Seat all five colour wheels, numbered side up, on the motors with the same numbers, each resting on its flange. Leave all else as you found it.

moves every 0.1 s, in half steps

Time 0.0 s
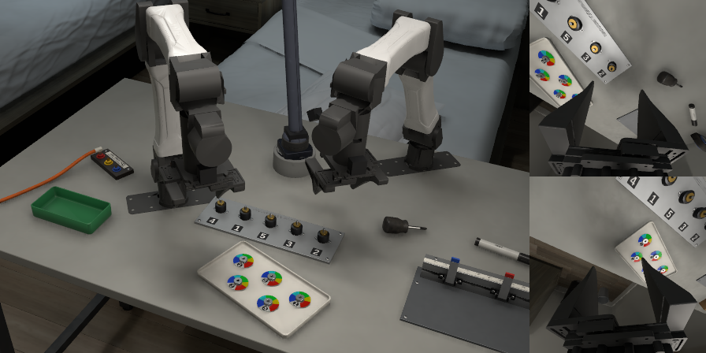C535 R471678485500600501597500526075 L538684503499600500597501526075

R500500500500500500460
R506504495500504500460 L512500498500498500500
R518512488498510501460 L531500493500492500500
R531520478500520503479 L551498490498486501500
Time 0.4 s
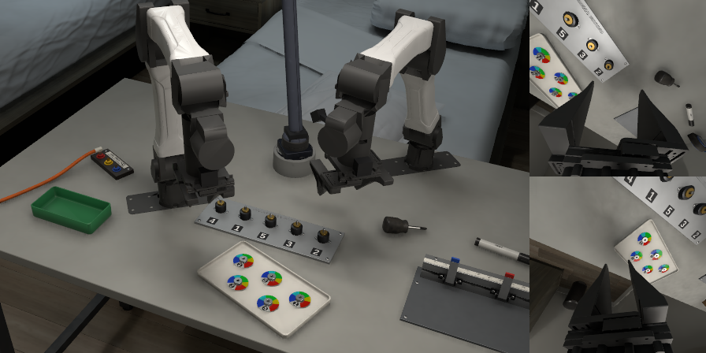C535 R473680484500600500598500522030 L541684503500600500596500529075

R546528471500528503500 L568498486500480503500
R552532466500534503500 L581496486501476502500
R555534463498536501500 L591496485501472502500
R556534465498538501500 L595494484500470500500
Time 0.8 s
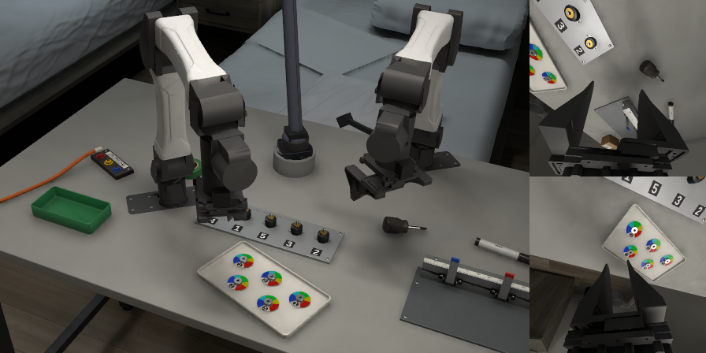C535 R483685478499600501600501501030 L557684500499600500589501545075

R558534466500540503500 L597494486500468500500
R556532467500540503500 L597494486500468500500
R556532467500540503500 L600496486501468502500
R552532468500540503500 L592496490501470502500
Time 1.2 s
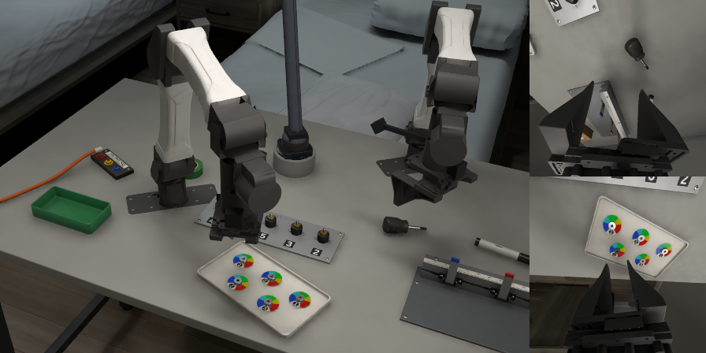C535 R493691472497600502597503475030 L575683497499600501578500563075

R550534470500540503500 L581498496501472502500
R549534471500540503500 L561500499501478502500
R547536469498540504500 L542500497501486502500
R549534468498540501500 L523500497
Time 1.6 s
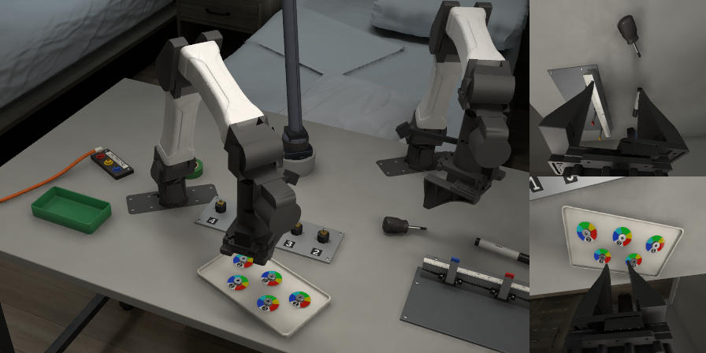C535 R502697467496600503587505452030 L586683496499600501568500573075

R552534466500540500500 L510500500500498500500
R552534466500540500500
R550534467501538502500
R547532472501536502500
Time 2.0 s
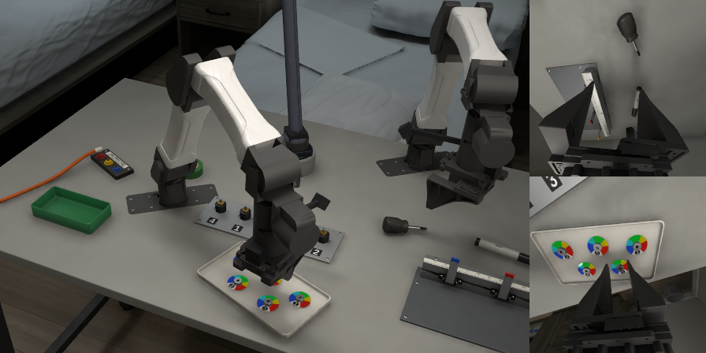C535 R511703461496600505573506432030 L586683496499600502568500573075

R540532476498532501500
R532530482498526501500
R526526487500520500500
R517520492500514500500
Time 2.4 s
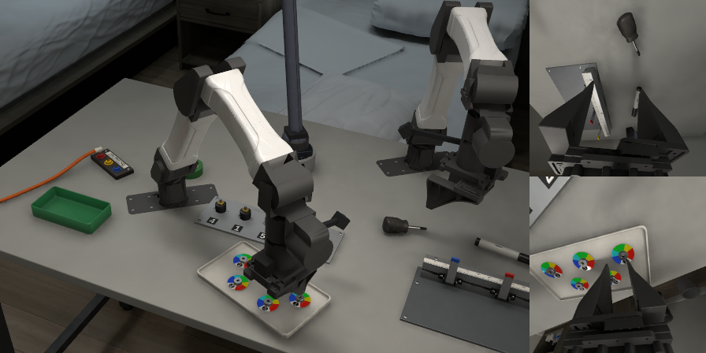C535 R516709459496600505561507421030 L586683496499600502568500573075

R511516494500508500500
R506510498500504500500
R503506497
hold
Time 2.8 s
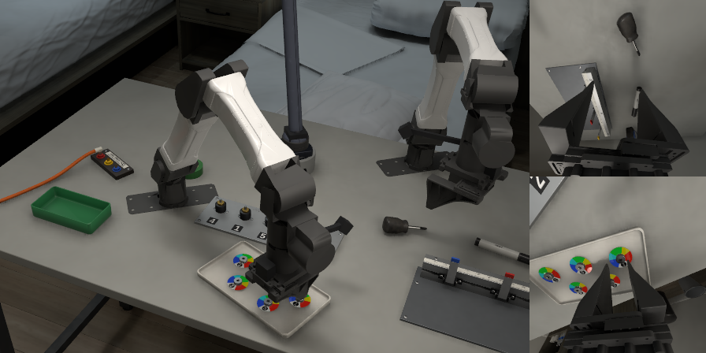C535 R517710458496600506559507420030 L586683496499600502568500573075

hold
hold
R509504495
R516506495499500498500
R513508494
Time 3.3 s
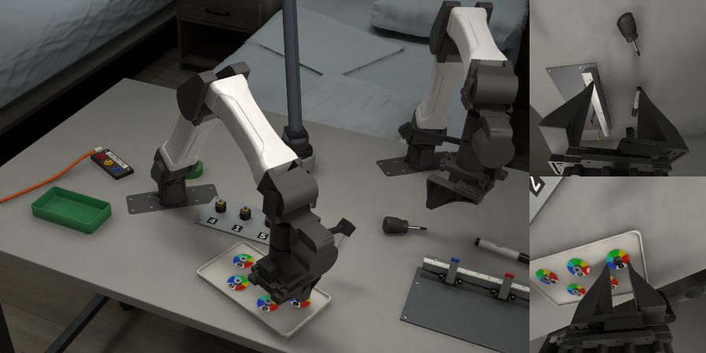C535 R518711457496600505559506420030 L586683496499600502568500573075

R506510498
R503514500
R501518502
R498516501
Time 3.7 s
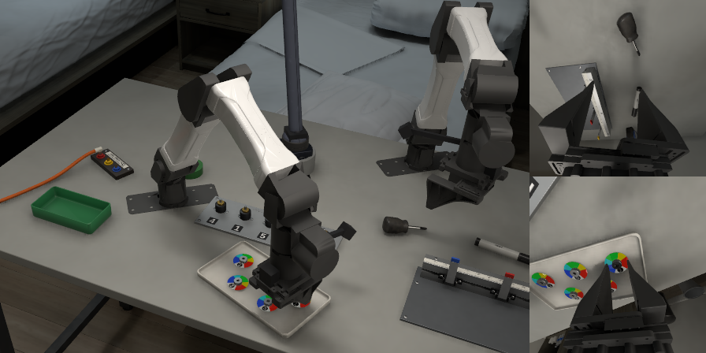C535 R519713457496600505560506420030 L586683496499600502568500573075

R500514500
hold
hold
R503506500500500500470
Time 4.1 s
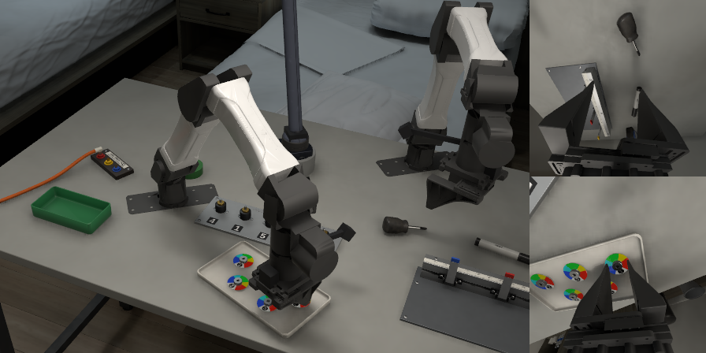C535 R518714457496600505559506420030 L586683496499600502568500573075

hold
R500506500
hold
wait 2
R498496504500498500500
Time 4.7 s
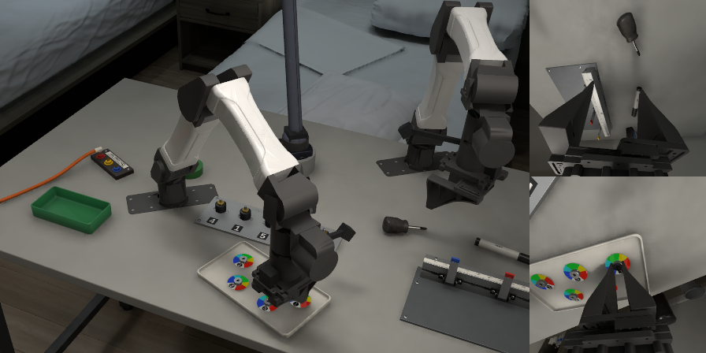C535 R519713458497600505559506420015 L586683496499600502568500573075

R494484512
R484472528500496503500
R475464546498494504500
R468462565497490503500
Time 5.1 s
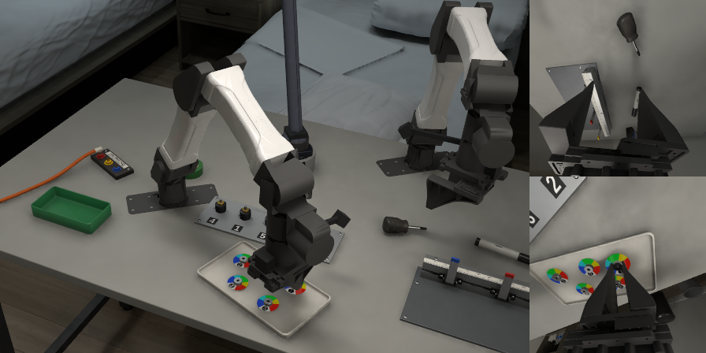C535 R515709464495600504561506421015 L586683496499600502568500573075

R462464577498490501500
R460468587500488503500
R459472592500486503500
R457472594500484503500
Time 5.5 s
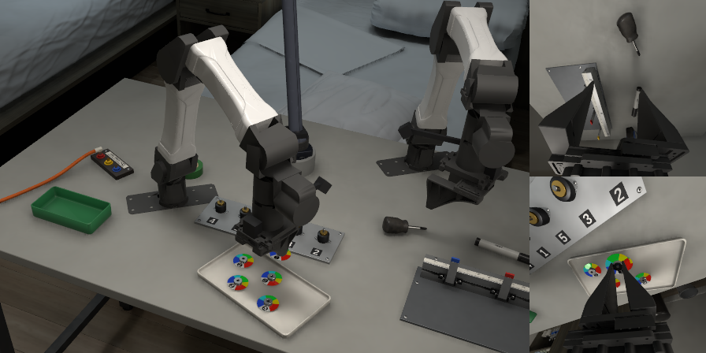C535 R508703480494600503567506426015 L586683496499600502568500573075

R456472595500484503500
R454476596500482503500
R454480596501478504500
R454486596501474504500
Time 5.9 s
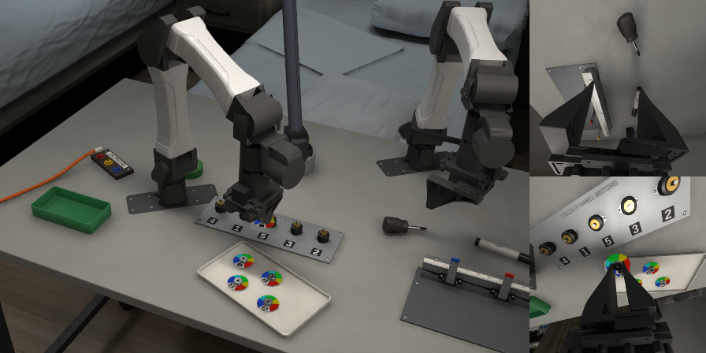C535 R500699497493600502576507435015 L586683496499600502568500573075

R453488595500472503500
R459492590503472500500
R470496581504474499500
R481502559503480497500
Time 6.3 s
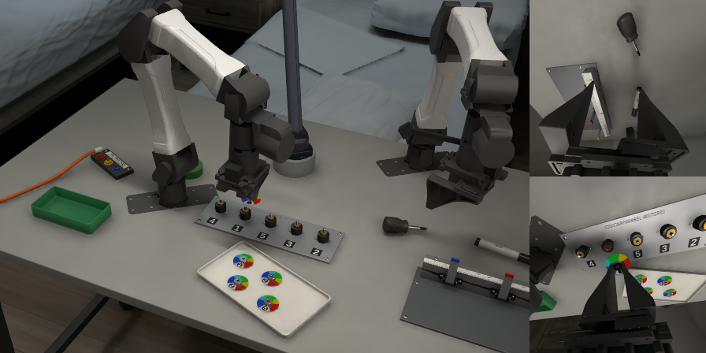C535 R494697513493600502586507450015 L586683496499600502568500573075

R490508539503486497500
R495510522503492497500
R497508513
R499504506
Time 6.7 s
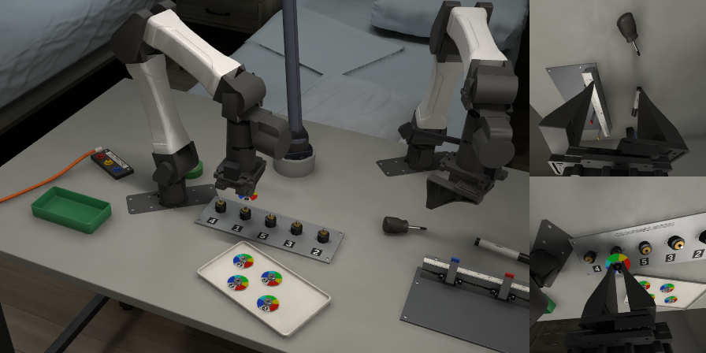C535 R493699517494600503588507453015 L586683496499600502568500573075

hold
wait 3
R498512501502502499500
R494522499
R494526499500504500500
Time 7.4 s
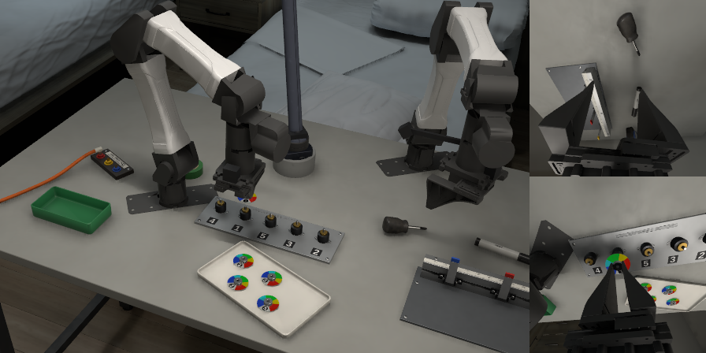C535 R492700517493600503588507453015 L586683496499600502568500573075

R496522498
R497518500500502500500
R500512500
R500508500
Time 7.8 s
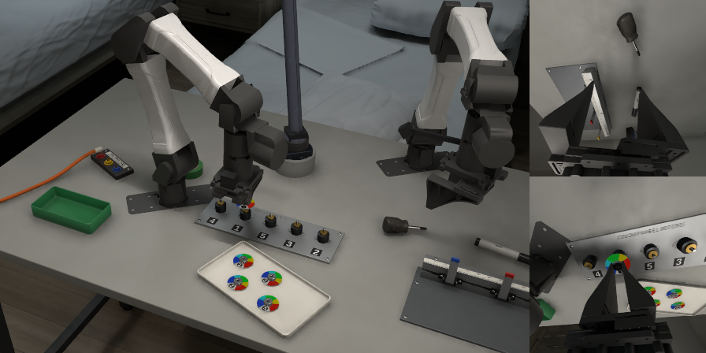C535 R492704517493600504587508452015 L586683496499600502568500573075

hold
hold
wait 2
R502498496499502498500
R502496493496502495500
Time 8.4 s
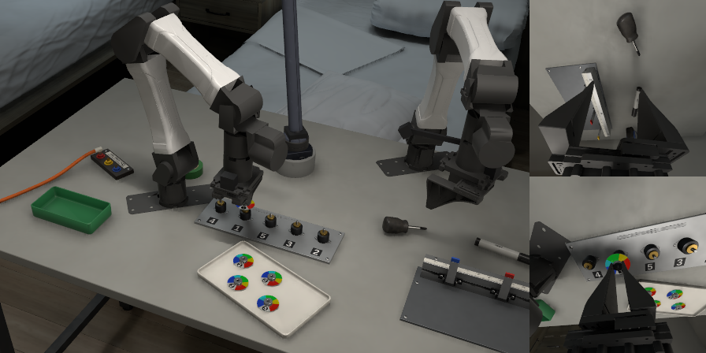C535 R491705517493600503587508451015 L586683496499600502568500573075

R503498495
R503502497499500498500
hold
hold
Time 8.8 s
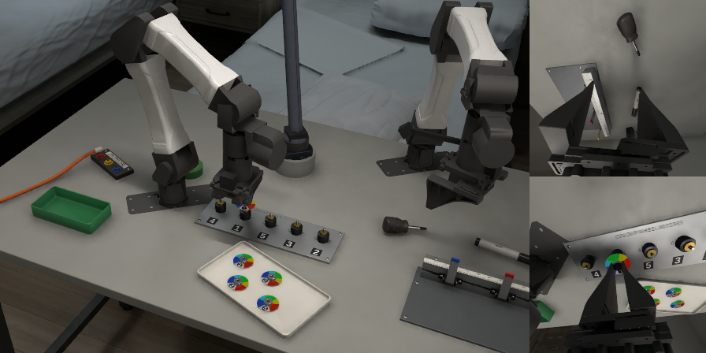C535 R492705516495600503587506451015 L586683496499600502568500573075

hold
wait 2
R499508498
R499516498
R499518498
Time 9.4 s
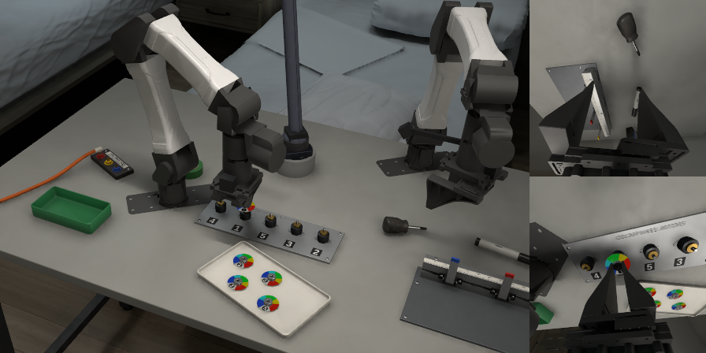C535 R492706516495600503587506451015 L586683496499600502568500573075

R499514498
R499512498
hold
R499504498
R499500498
hold
R499500498
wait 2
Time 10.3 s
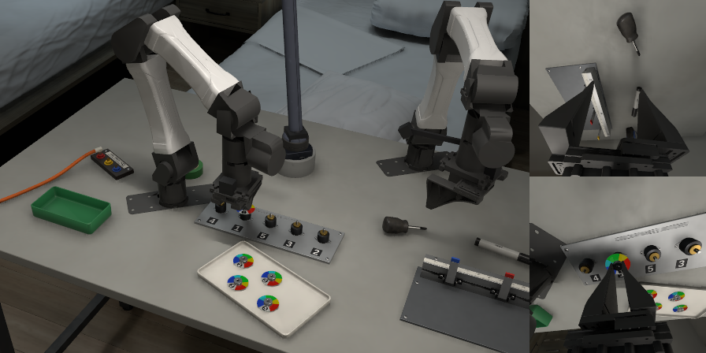C535 R492707516495600503587506451015 L586683496499600502568500573075

R499500498500500500515
hold
hold
hold
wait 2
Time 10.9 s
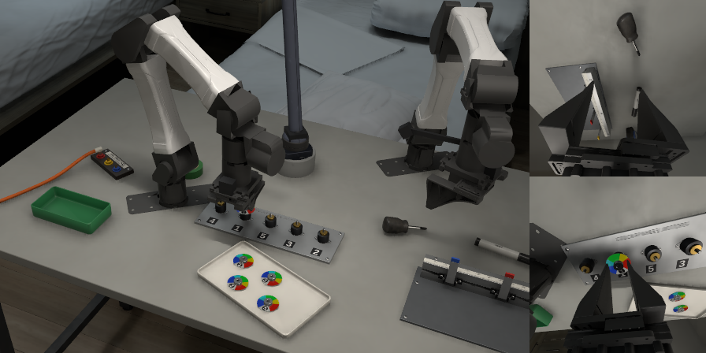C535 R492707516495600503587506451030 L586683496499600502568500573075

R499490493497502500500
R500482484497508500500
R500476472500516500500
R499478457501524502500
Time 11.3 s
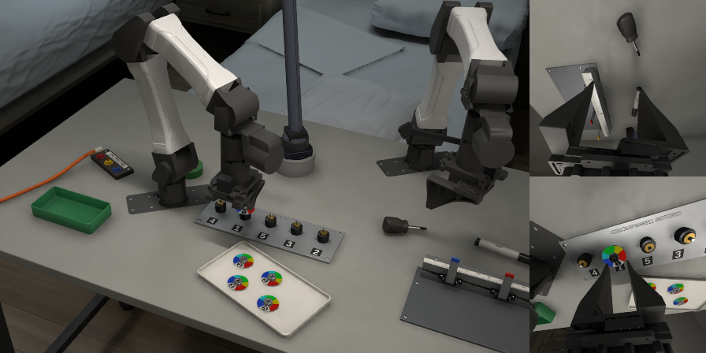C535 R492704513495600503583506445030 L586683496499600502568500573075

R499484439501530502500
R500492423500536500500
R498500412499538498500
R497506404500538497500
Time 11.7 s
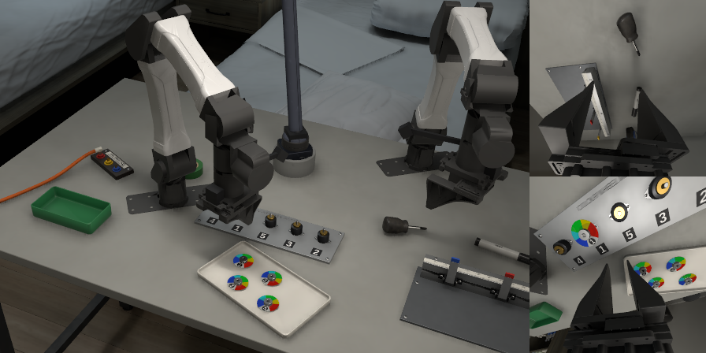C535 R491703498496600504569506427030 L586683496499600502568500573075

R498514406500534497500
R502522413500528500500
R501524435500520500500
R502524455500512500500
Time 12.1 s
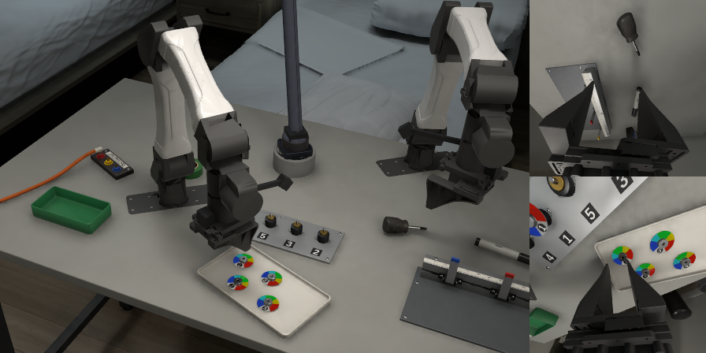C535 R491707484497600505556506417030 L586683496499600502568500573075

R500518474
R500514487499504498500
hold
R502504499
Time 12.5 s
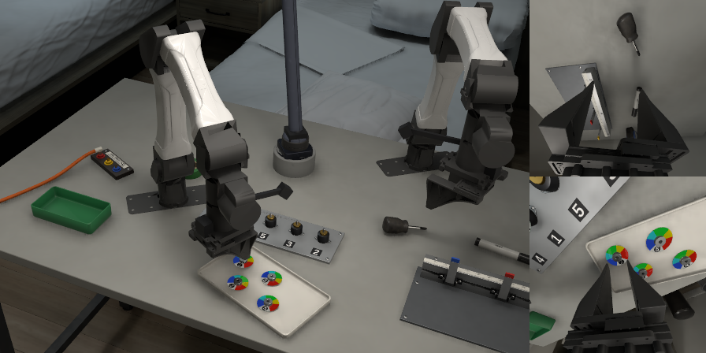C535 R491709482497600505554506416030 L586683496499600502568500573075

R501502502
hold
hold
hold
R507508502500498500500
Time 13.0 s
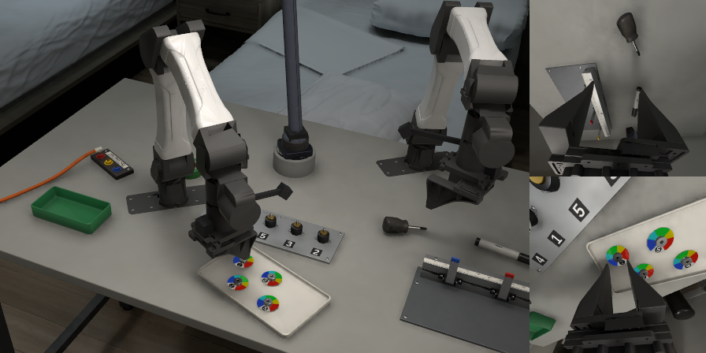C535 R491709482497600505554506416030 L586683496499600502568500573075

R512516506500496500500
R509522505
R504522502
R500516500
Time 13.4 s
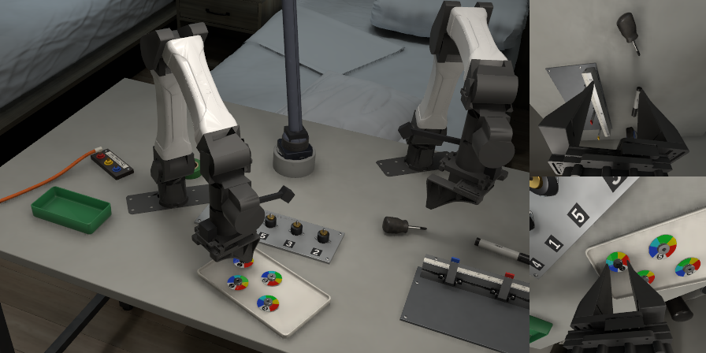C535 R492712483497600505556506417030 L586683496499600502568500573075

R500512500
hold
hold
R502502499
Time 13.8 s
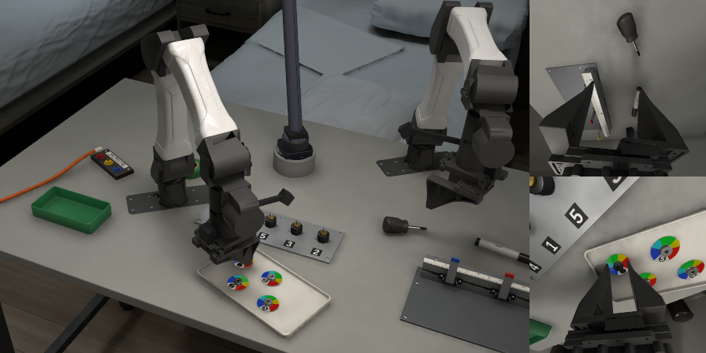C535 R492714483497600505556506417030 L586683496499600502568500573075

R502502499500500500470
hold
hold
hold
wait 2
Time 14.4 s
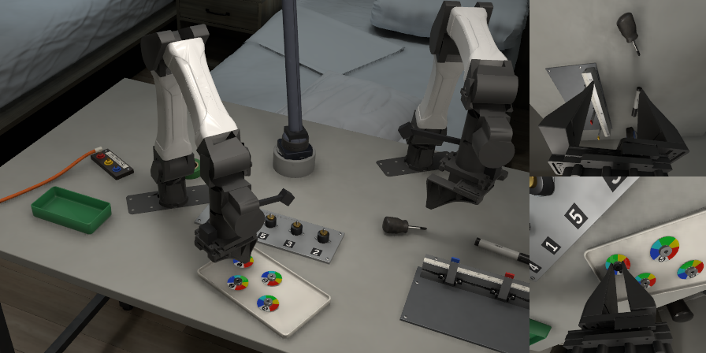C535 R492714483497600505556506417015 L586683496499600502568500573075

R504492502500498500500
R510480502500496500500
R522470505498490501500
R534466511497482503500
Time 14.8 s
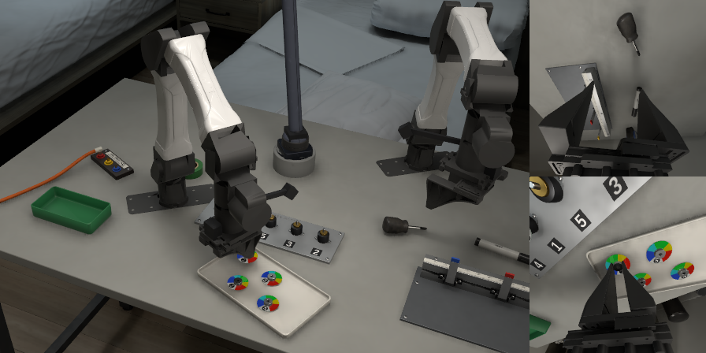C535 R495710484496600505560506420015 L586683496499600502568500573075

R554462518498474504500
R569460524498470504500
R580464528498468504500
R582470529497468503500
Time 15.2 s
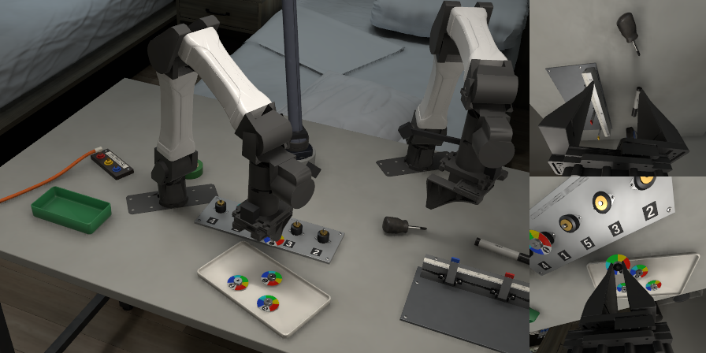C535 R508703488494600502575506434015 L586683496499600502568500573075

R585478529497470503500
R588486529498472501500
R584494530500476500500
R575498526502482499500
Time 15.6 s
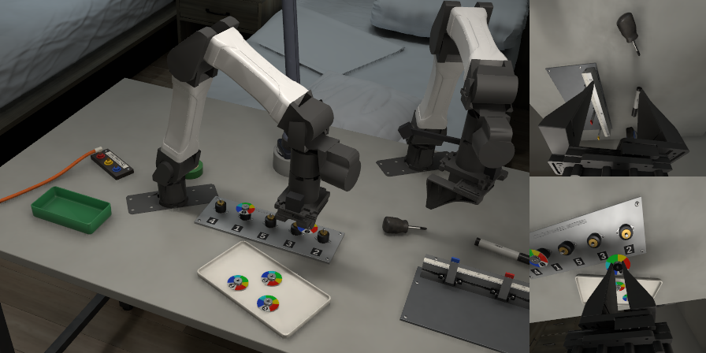C535 R524700494494600500585505448015 L586683496499600502568500573075

R558504520503488497500
R543510514503492497500
R524512511503496497500
R512510508
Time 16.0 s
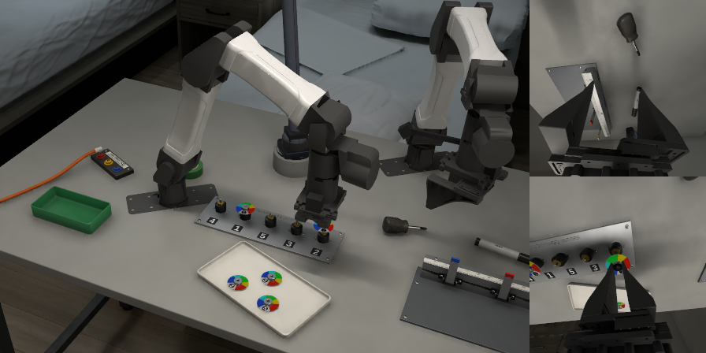C535 R531702496495600501588505453015 L586683496499600502568500573075

R505506503502500499500
hold
R502500499
hold
hold
R501500502
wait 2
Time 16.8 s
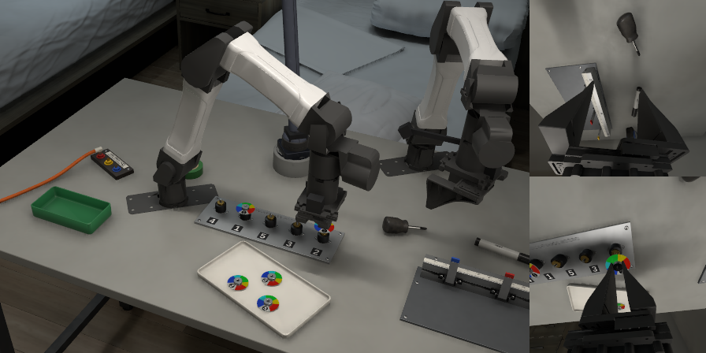C535 R531702496495600501588505453015 L586683496499600502568500573075

R502504506
R503508513501496502500
R503510513
R504510512
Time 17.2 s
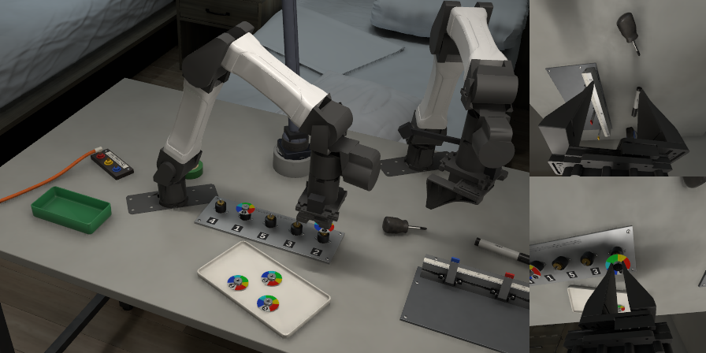C535 R531703498495600502589505454015 L586683496499600502568500573075

R503508507502498499500
R503506503
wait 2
R501502502
hold
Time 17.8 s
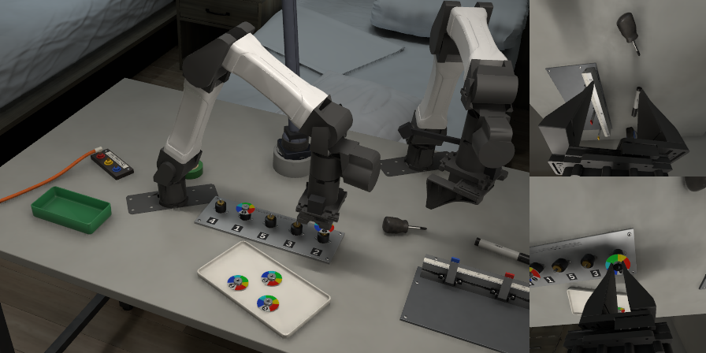C535 R532704499495600502589505455015 L586683496499600502568500573075

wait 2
R504504502
R504506502
R503512503
R503514503
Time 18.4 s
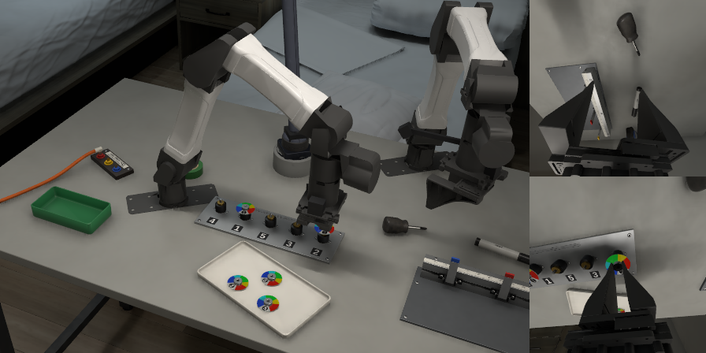C535 R532705499495600502589505455015 L586683496499600502568500573075

R504516502
R503516500
R503514500
hold
R501502502
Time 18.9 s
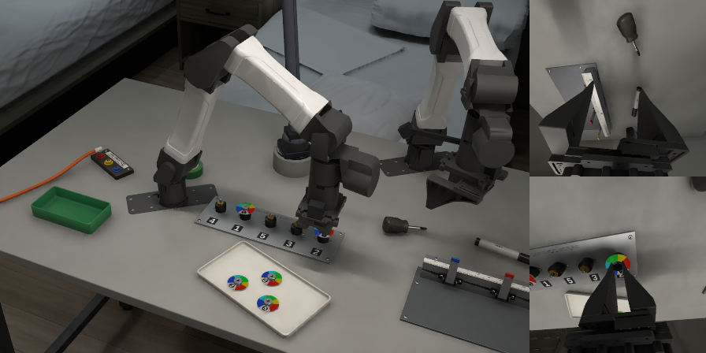C535 R532707499495600502589505455015 L586683496499600502568500573075

R501496502
hold
R501496502
hold
hold
R501498502500500500515
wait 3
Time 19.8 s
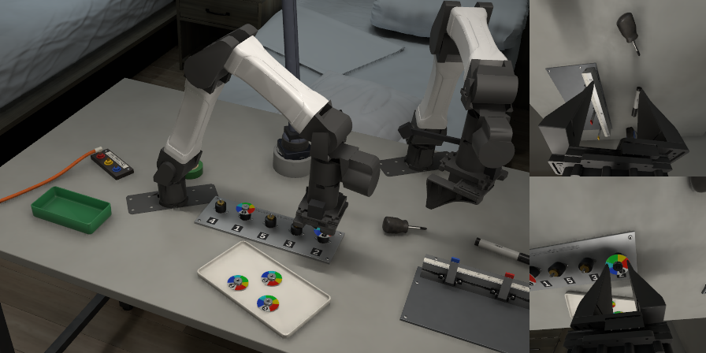C535 R532707499495600502589505455030 L586683496499600502568500573075

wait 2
R495490497502504499500
R487482490502506499500
R472476481500512500500
R456478468501518502500
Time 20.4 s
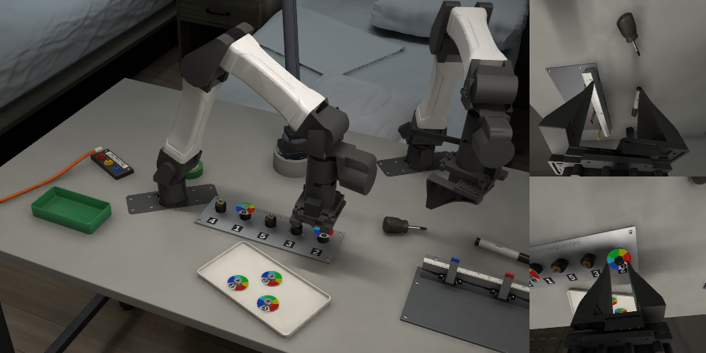C535 R529704497495600502587505452030 L586683496499600502568500573075

R440484458500526500500
R428490450500530500500
R423496444502534499500
R424500441502536499500
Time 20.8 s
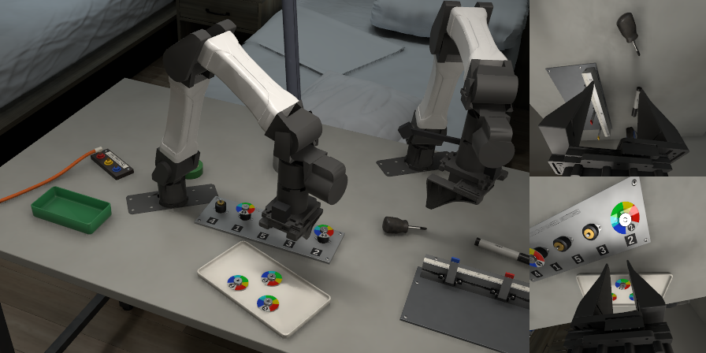C535 R517703488496600503577505436030 L586683496499600502568500573075

R425506442502536499500
R429510444500534500500
R429514447500534500500
R427518448502534499500
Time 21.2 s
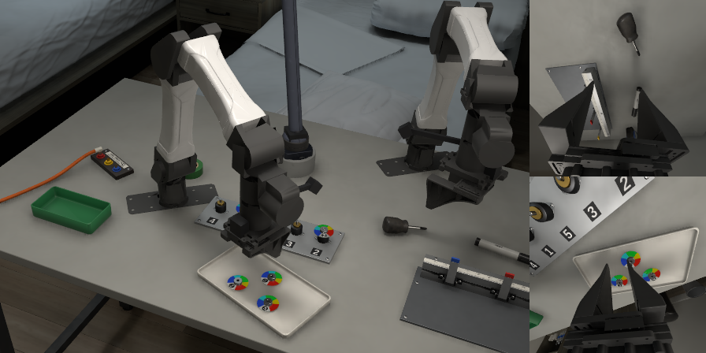C535 R503704477496600505560506420030 L586683496499600502568500573075

R432518455502530499500
R443516459500526500500
R458516470500520500500
R470516478500514500500
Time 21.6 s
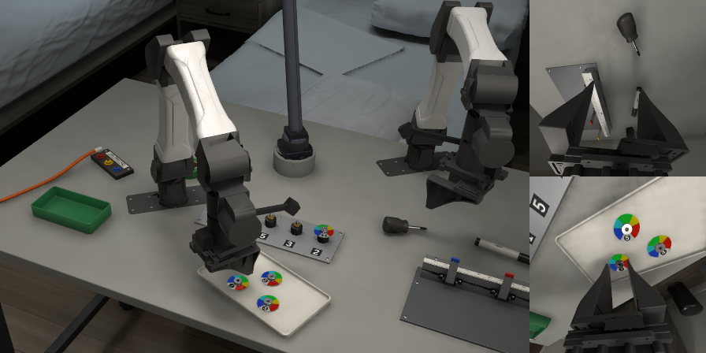C535 R493707470497600506546506411030 L586683496499600502568500573075

R481514487
R494512492500504500500
hold
hold
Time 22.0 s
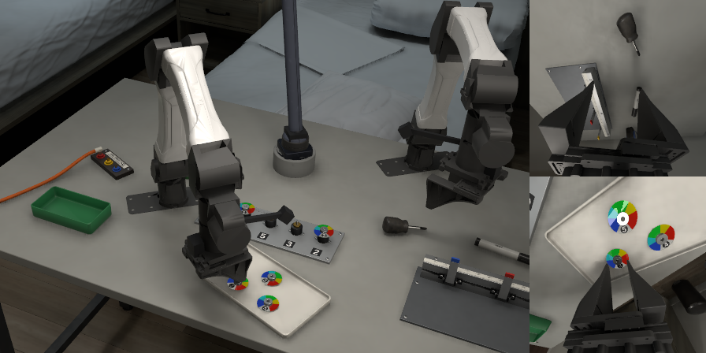C535 R490709468497600506542506409030 L586683496499600502568500573075

hold
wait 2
R500510500
R498518501
R500522503
